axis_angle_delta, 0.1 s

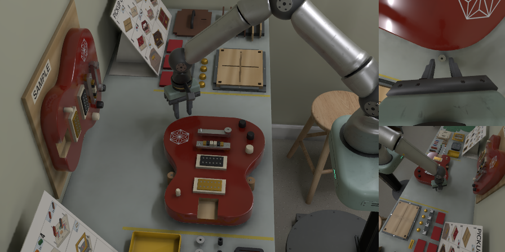R 620 -126 41, 0 0 -100, 87 50 0, 35. Base. Camera 461 1102 1207, 8 -70 -70, -100 -9 -2

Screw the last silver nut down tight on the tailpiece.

position: 0.0 0.0 -0.4; rotation: -0.37 -0.43 0.82 0.1
base: 0.0 0.0 0.0
